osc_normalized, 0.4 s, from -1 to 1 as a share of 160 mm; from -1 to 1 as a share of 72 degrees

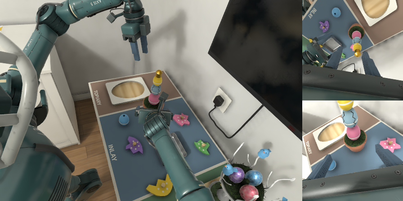R 488 130 155, 39 70 -59, 87 -48 0, 110. L 484 270 337, 17 -17 -97, 81 58 4, 50. Base. Camera 227 -232 689, 38 57 -73, 89 -45 11

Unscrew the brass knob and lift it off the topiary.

[0.100, 0.222, -0.381, 0.013, -0.003, -0.057, -1.00, 0.360, -0.199, -0.161, 0.114, 0.104, -0.075, 0.10, 0.000, 0.000, 0.000]
